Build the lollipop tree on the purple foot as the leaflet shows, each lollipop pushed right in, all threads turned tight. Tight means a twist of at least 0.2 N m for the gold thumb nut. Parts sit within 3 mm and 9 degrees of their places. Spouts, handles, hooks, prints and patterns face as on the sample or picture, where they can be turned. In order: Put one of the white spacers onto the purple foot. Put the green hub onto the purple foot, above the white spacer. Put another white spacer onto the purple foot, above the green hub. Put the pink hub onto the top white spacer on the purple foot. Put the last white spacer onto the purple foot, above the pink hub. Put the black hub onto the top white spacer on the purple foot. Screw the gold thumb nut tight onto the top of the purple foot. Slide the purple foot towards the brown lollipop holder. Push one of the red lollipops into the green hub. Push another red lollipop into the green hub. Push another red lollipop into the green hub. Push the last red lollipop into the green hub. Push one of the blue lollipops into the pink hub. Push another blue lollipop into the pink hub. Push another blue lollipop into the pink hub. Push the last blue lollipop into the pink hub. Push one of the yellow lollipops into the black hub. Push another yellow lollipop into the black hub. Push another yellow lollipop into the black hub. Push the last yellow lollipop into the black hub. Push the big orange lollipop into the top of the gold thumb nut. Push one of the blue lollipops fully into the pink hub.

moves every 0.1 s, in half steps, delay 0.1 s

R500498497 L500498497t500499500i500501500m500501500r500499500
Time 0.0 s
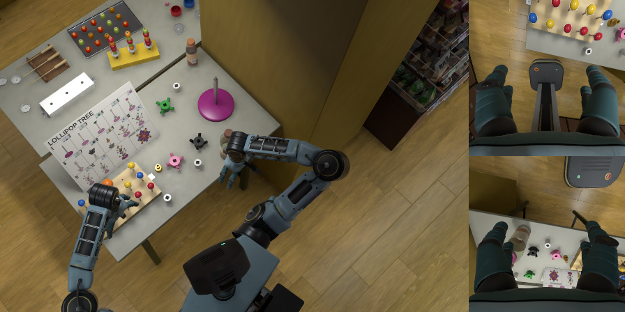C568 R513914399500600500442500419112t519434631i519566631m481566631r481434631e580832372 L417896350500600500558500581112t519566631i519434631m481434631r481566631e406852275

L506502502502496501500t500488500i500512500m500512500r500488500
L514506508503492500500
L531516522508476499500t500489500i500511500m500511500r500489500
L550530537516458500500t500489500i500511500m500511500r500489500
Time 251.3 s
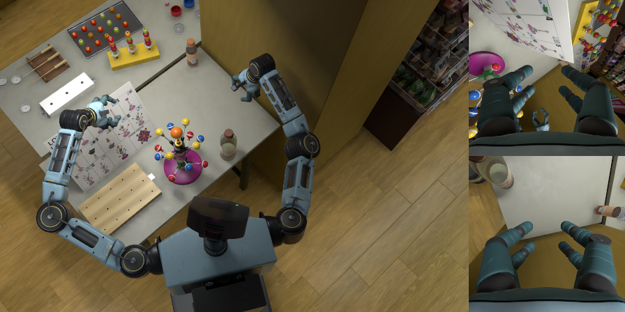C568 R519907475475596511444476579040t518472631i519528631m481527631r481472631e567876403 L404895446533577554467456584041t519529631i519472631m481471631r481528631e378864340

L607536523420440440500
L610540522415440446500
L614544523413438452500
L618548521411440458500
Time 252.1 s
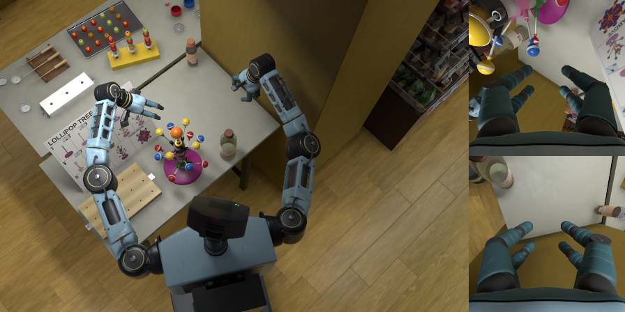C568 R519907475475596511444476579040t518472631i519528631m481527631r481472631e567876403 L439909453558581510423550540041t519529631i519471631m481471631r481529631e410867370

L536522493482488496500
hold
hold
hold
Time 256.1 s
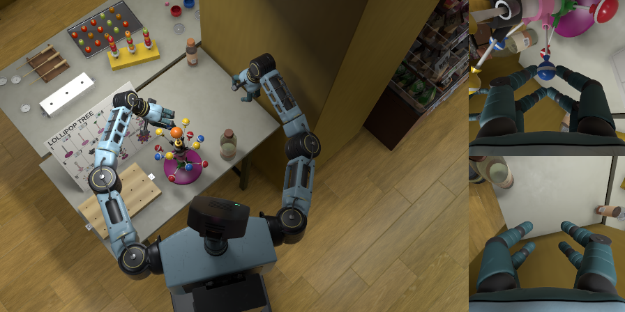C568 R519907475474596511444476579040t518472631i519528631m481527631r481472631e567876403 L451922448561579505422558524021t519518630i519481631m481494626r481506626e409873369

L497496485509496502500t500487496i500523490m500507497r500494497
L498498486508496499500
L504504482t500483493i500527486m500511494r500489494
L506510479t500480491i500532483m500515491r500485491
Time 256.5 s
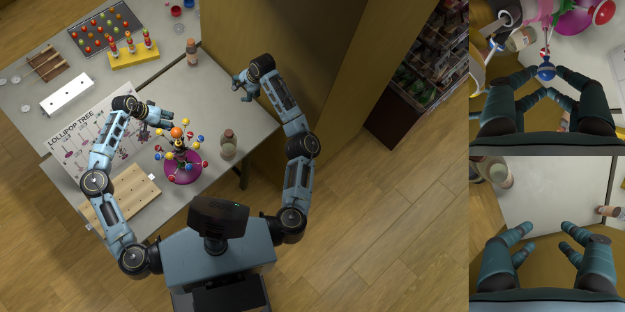C568 R519907475474596511444476579040t518472631i519528631m481527631r481472631e567876403 L450921447560579510421557524021t518519630i519481631m481494626r481506626e403873366

L510516477t500477489i500535480m500519488r500481488
L510516480t500474488i500539476m500522485r500477485
L508514483t500472485i500542471m500525481r500474481
Lt501471484i500544469m500527479r500473479
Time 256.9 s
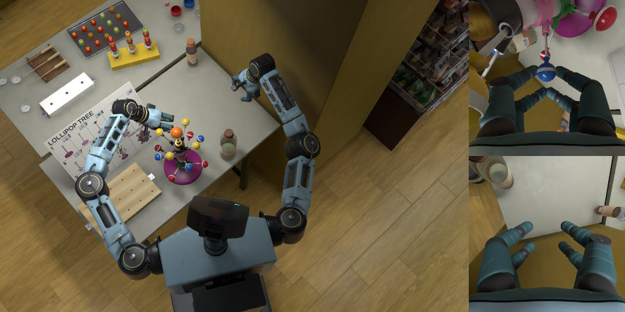C568 R519907475475596511443476579040t518472631i519528631m481527631r481472631e567876403 L451923445560579511421557524017t518516629i519483630m481495626r481505626e400873364

L501498496t501477487i500534474m500530477r500470477
Li500527479
Lt500512506i500487507m500489506r500506505
hold
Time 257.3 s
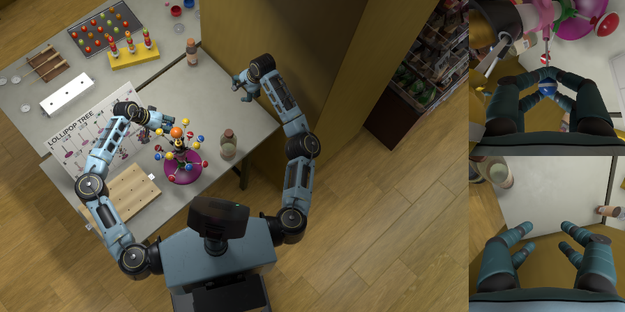C568 R519907475474596511444476579040t518472631i519528631m481527631r481472631e567876403 L451924444561579511422557524000t519506626i519497625m481496626r481505626e399874364

Lt499508504i500491505m500494503
Lt499498500i500502500m500504499r500498499
Lt500493498i500508497m500508497r500495497
Lt500494498i500508497m500509497r500493497
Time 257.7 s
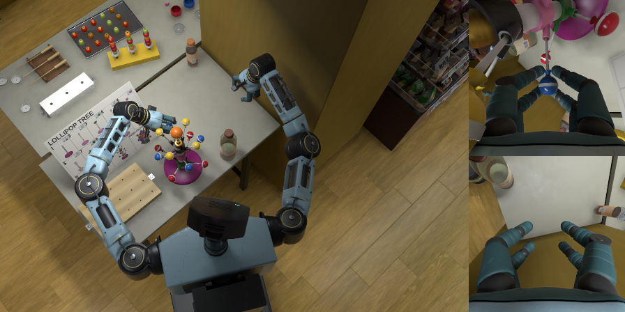C568 R519907475474596511444476579040t518472631i519528631m481527631r481472631e567876403 L452924444561579511422557524006t518513630i519491629m481491629r481509629e399874364

Lt500500501i500501500m500501500r500499500
Lt500493497i500511495m500512495r500487494
Lt500498499i500505498m500506497r500493497
Lt500510501i500490502m500490501r500509501
Lt500521503i500476504m500477503r500522503
Lt500521502i500473503m500476502r500524502
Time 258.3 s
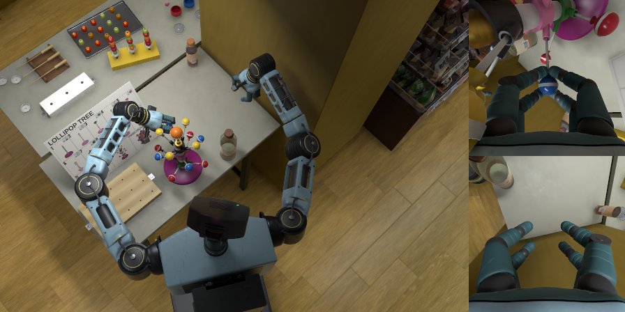C568 R519907475475596511444476579040t518472631i519528631m481527631r481472631e567876403 L451924444561579511422557524014t519518630i519487630m481487629r481514630e399874364

Li500481502m500482502
Li500491500r500509500
hold
hold
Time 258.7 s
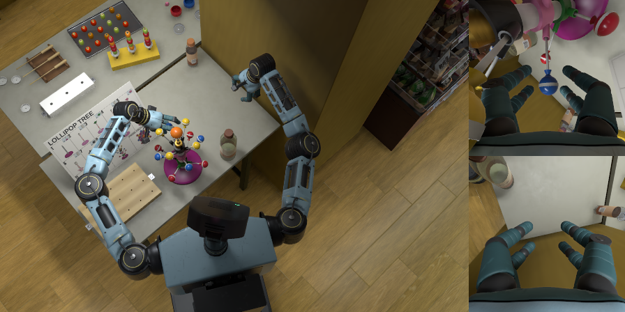C568 R519907475474596511444476579040t518472631i519528631m481527631r481472631e567876403 L451924444561579511422557524045t519531631i519469631m481469631r481531631e399874364

L498496506499502502500
L496492518494504501500
L493486528490506503500
L494484531489506501500
L496486522
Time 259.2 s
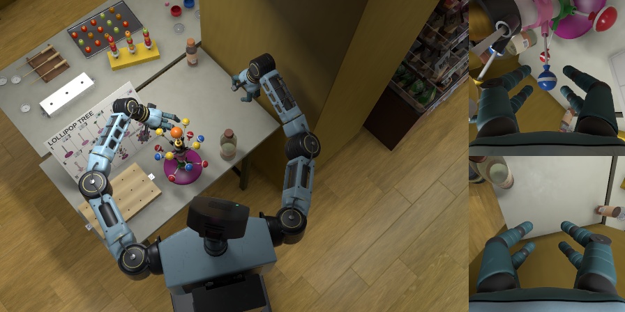C568 R519906475475596511444476579040t518472631i519528631m481527631r481472631e567876403 L451923446560579508422557524046t519531631i519469631m481469631r481531631e403874366

hold
hold
hold
hold
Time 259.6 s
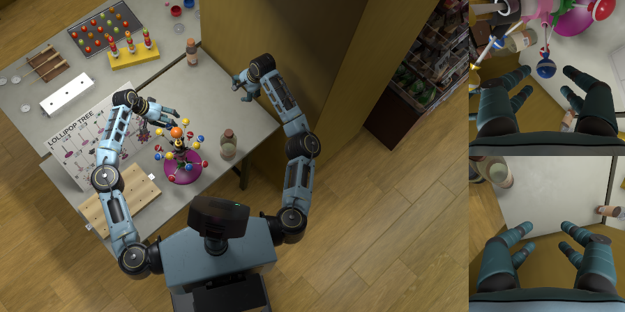C568 R519907475474596511444476579040t518472631i519528631m481527631r481472631e567876403 L450921449560580504422558524046t519531631i519469631m481469631r481531631e411873370

hold
L499496494
L498494493t500494500i500506500m500506500r500494500
Lt500488500i500512500m500512500r500488500
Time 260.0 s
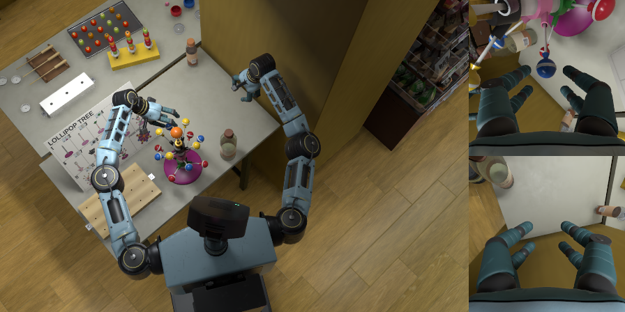C568 R519907475474596511444476579040t518472631i519528631m481527631r481472631e567876403 L450921449560580504422558524045t519531631i519469631m481469631r481531631e411873370

Lt500488500i500512500m500513500r500488500
Lt500489500i500512500m500512500r500488500
Lt500496499i500507498m500508498r500494498
Lt500485493i500524489m500523489r500478490
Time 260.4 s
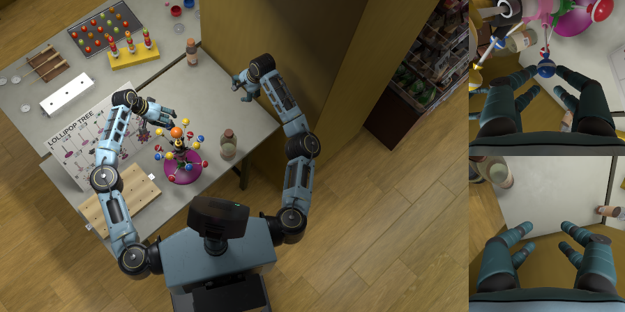C568 R519907475474596511444476579040t518472631i519528631m481527631r481472631e567876403 L450921449560580504422558524022t519519631i519480632m481483631r481518631e410873370

Lt500475486i500539476m500535477r500465478
Lt500471483i500543470m500536473r500464474
Lt500470483i500544468m500529477r500470478
Lt500471484m500529478
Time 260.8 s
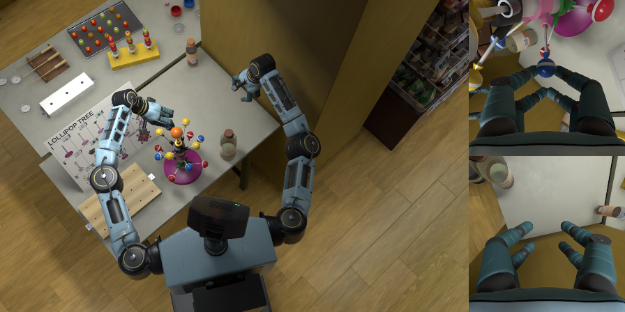C568 R519907475474596511444476579040t518472631i519528631m481527631r481472631e567876403 L450921449560580504422558524018t519516629i519482630m481496625r481505625e410873370

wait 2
L503500492500502503500
L507502491500504503500
L511508486
L512512481
L512518479
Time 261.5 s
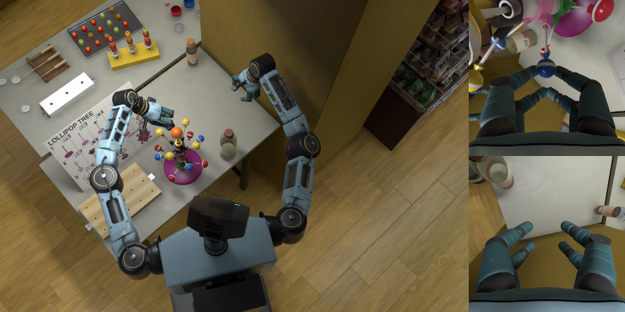C568 R519907475474596511444476579040t518472631i519528631m481527631r481472631e567876403 L451921449560580503422557524018t518516629i519482630m481495626r481505626e409873370

L509518479
hold
hold
hold
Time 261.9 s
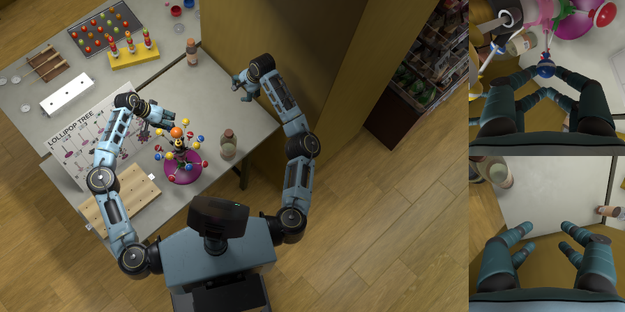C568 R519907475475596511444476579040t518472631i519528631m481527631r481472631e567876403 L451922447559580503422557525018t518516629i519482630m481495626r481505626e407873369

hold
L505504494t500478490i500536479m500523484r500477485
L502500497t500492497i500514495m500509495r500492495
L501500498t500501500i500499500m500499500r500501500
Lt500503500i500497500m500497500r500503500
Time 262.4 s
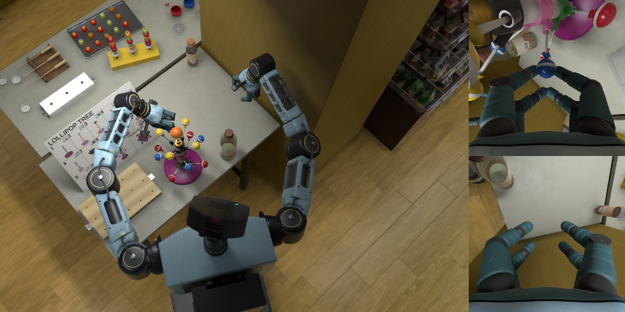C568 R519907475475596511444476579040t518472631i519528631m481527631r481472631e567876403 L451922447559580503422557525019t518516629i519481631m481495626r481505626e408873369

Lt500505500i500495500m500495500r500504500
Lt500513501i500489500m500483503r500516503
Li500489500m500481504r500518504
L500496497t501506501i500495500m500483504r500516504
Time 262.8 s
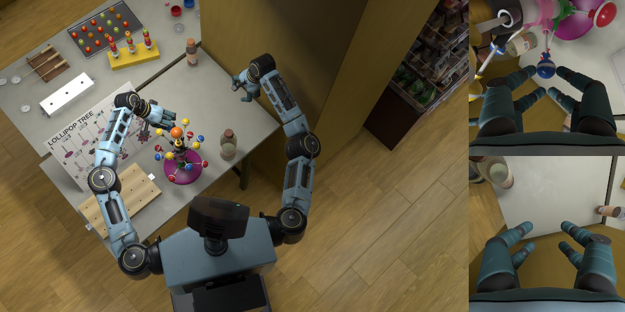C568 R519907475474596511444476579040t518472631i519528631m481527631r481472631e567876403 L452923447559580503422557525031t518523630i519475631m481489627r481512627e408873369

L494486501m500490502r500510502
L485474506m500494501r500506501
L471456511502500501500
L455442513503498502500
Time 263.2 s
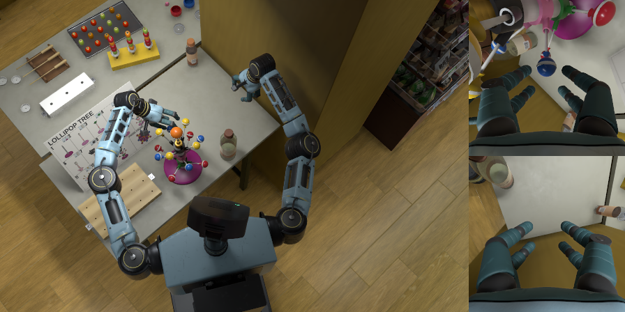C568 R519906475474596511444476579040t518472631i519528631m481527631r481472631e567876403 L451921448559580503422557525043t519529631i519470631m481472631r481527631e409873370

L427436499509498505500
L401436481515494507500r500501500
L372438459524492511500t500501500e384462425
L352440443533490513500
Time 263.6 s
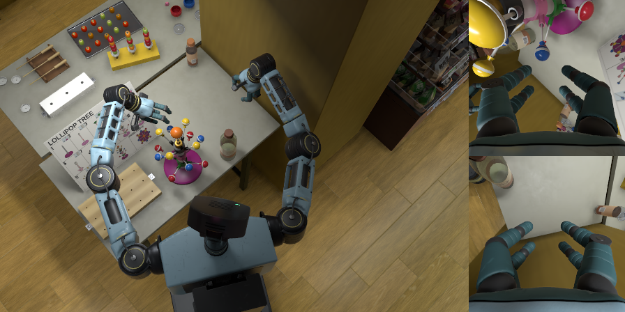C568 R519907475474596511444476579040t518472631i519528631m481527631r481472631e567876403 L442912449558581506420554526043t519529631i519470631m481471631r481529631e406868368

L343442431539488518500
L340446426545486520500
L339448423549484525500
L339450423550484527500
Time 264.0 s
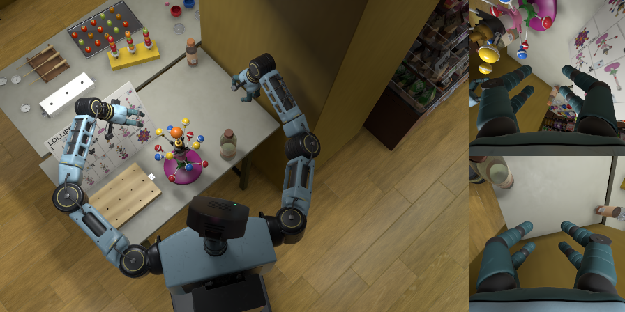C568 R519906475474596511443476579040t518472631i519528631m481527631r481472631e567876403 L418903441550583526414542530043t519530631i519470631m481471631r481529631e384863350

L339452423549482528500
L339454423547482527500
L339456423545484527500
L342456422540486526500
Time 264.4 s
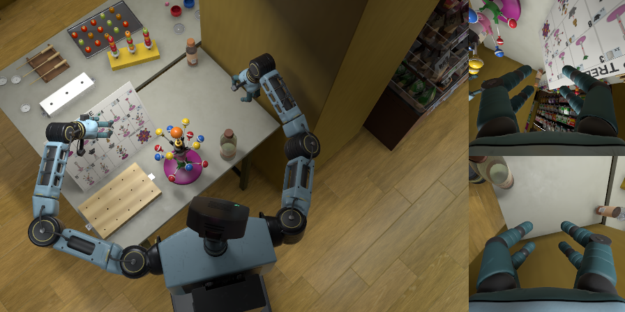C568 R519906475474596511443476579040t518472631i519528631m481527631r481472631e567876403 L389895429532577555406518530043t519530631i519470631m481471631r481529631e371865319

L353460428533488523500
L370464436524490518500
L401474451516492512500
L430482466509494507500
